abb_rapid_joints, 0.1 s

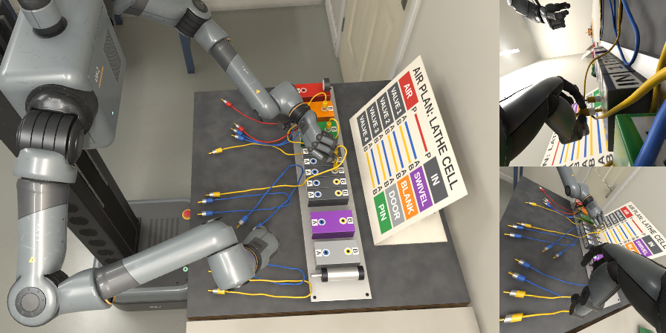R joints -15 60 7 121 84 -68 -39, 435 -348 136, -1 0 -100, 57 82 0, 39, tips 17 9 116, 27 84 117, 6 44 75, -13 40 67. L joints 42 31 -71 75 44 16 -48, 671 -39 87, 85 -34 -41, 21 92 -34, 1, tips 16 -33 108, 25 -56 110, 6 -46 63, -14 -43 56. Torso joints 721. Base. Camera 452 -737 1137, -2 54 -84, 100 -4 -5
T_ROB_R: MoveAbsJ [-14.9,60.4,7.5,120.9,84.3,-68.0,-39.0], vmax, fine, tool0;
T_ROB_R: g_MoveTo 38.7;
T_ROB_R: Set_thumb [17.2,8.9,115.8];
T_ROB_R: Set_index [27.2,84.0,116.9];
T_ROB_R: Set_middle [5.6,44.0,74.6];
T_ROB_R: Set_ring [-13.1,40.1,66.9];
T_ROB_L: MoveAbsJ [41.9,31.5,-71.4,74.5,43.6,16.2,-48.2], vmax, fine, tool0;
T_ROB_L: g_MoveTo 0.7;
T_ROB_L: Set_thumb [15.6,-33.4,107.8];
T_ROB_L: Set_index [24.7,-55.5,109.8];
T_ROB_L: Set_middle [5.6,-45.6,63.1];
T_ROB_L: Set_ring [-13.6,-43.4,56.1];
Set_torso [721.1];
Set_base [0.0,0.0,0.0];

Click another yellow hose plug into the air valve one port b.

T_ROB_R: g_MoveTo 38.8;
T_ROB_R: Set_thumb [17.0,8.5,116.2];
T_ROB_R: Set_index [27.1,83.6,116.8];
T_ROB_R: Set_middle [5.6,44.0,74.7];
T_ROB_R: Set_ring [-13.1,40.1,67.2];
T_ROB_L: MoveAbsJ [42.1,31.4,-71.7,74.0,43.6,16.6,-48.0], vmax, fine, tool0;
T_ROB_L: g_MoveTo 0.3;
T_ROB_L: Set_thumb [19.2,-44.7,102.8];
T_ROB_L: Set_index [23.7,-44.5,102.7];
T_ROB_L: Set_middle [5.6,-45.6,63.2];
T_ROB_L: Set_ring [-13.6,-43.4,56.2];
